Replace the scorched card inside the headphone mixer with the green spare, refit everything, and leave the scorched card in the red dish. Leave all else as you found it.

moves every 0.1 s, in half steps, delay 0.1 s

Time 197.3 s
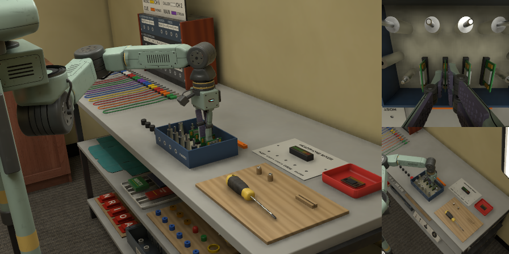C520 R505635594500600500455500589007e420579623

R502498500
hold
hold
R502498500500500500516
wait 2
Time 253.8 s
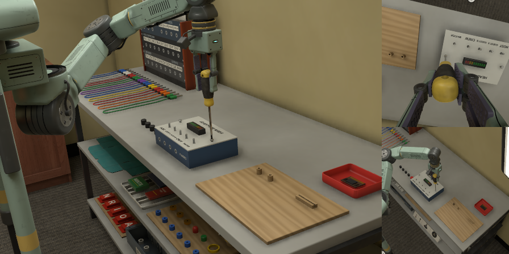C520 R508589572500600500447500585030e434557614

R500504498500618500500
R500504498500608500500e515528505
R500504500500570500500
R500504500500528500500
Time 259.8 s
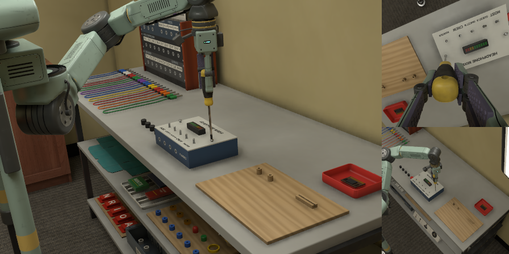C520 R508589571500600500470500595030e431552612

R500500502500384500500e487474491
R500500502500386500500e493488496
R500500502500384500500e498500500
R498498500500384500500e500502500
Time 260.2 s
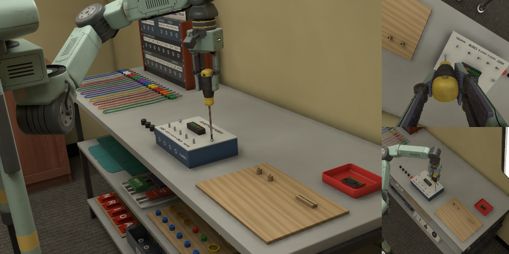C520 R508589572500600500408500539030e430548611

R498500500500386500500e500502500
R498500500500386500500e500502502
R500500500500382500500e500498500
R500500500500384500500e500502502
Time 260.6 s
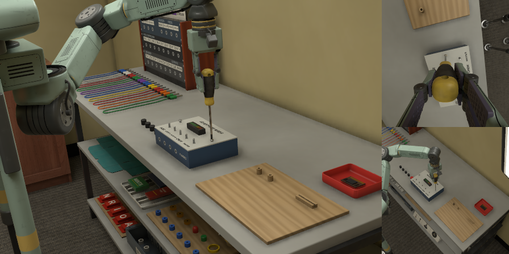C520 R508589572500600500410500456030e429548611

R498500500500384500500e500502500
R498500500500386500500e498498499
R498500500500384500500e500504502
R498498499500384500500e500498500
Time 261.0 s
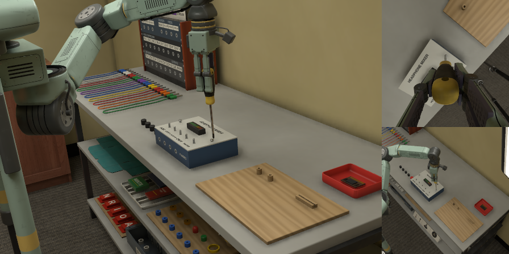C520 R508589572500600500475500403030e429549612

R500500498500386500500e500496498
R500500498500384500500e500498498
R500500498500386500500e500498498
R500498500500386500500e502500500
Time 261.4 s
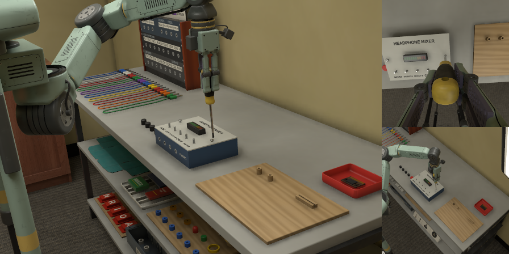C520 R508589572500600500557500418030e429548611

R500498500500386500500e502500500
R500500498498392500500e500498500
R500506498500432500500
R500508500500476500500
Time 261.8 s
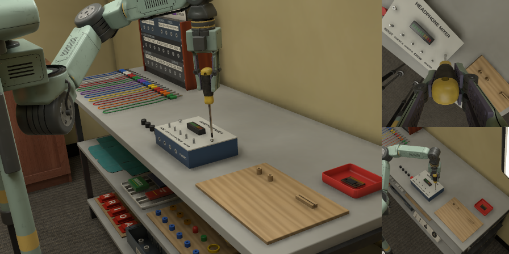C520 R508589571500600500597500475030e429548611

R500506500
hold
hold
R502504500500494500500
R502502500500488500500
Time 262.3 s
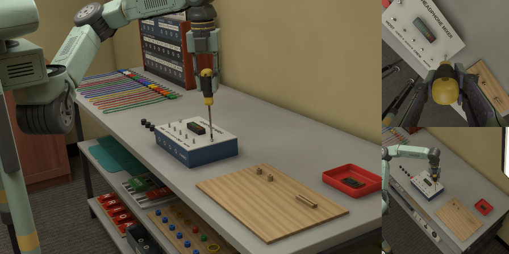C520 R507590571500600500597500477030e429548611

R500498500500490500500
R500492502
R499486504
R497484507
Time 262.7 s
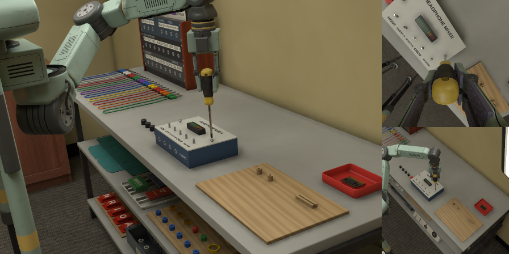C520 R508589571500600500599500483030e428546610

R496480519500504500500
R493474530500508500500
R491476531500508500500e489508507
R493482524500508500500
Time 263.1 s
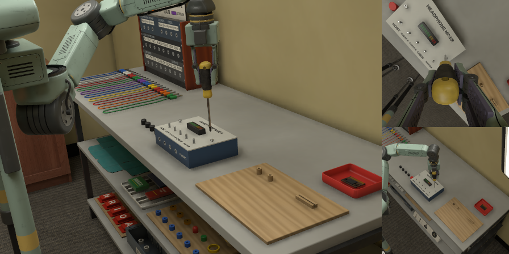C520 R506584576500600500598500480030e426546611

R497490515
hold
R500498500
hold
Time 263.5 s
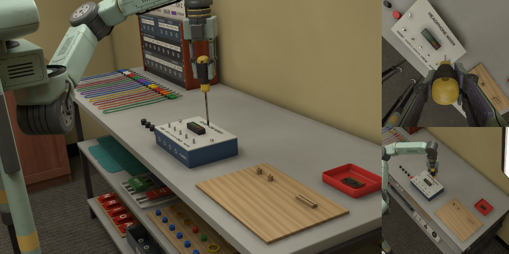C520 R506582579500600500597500477030e426547611

R500500498
R503508487
R506518474
R508524465
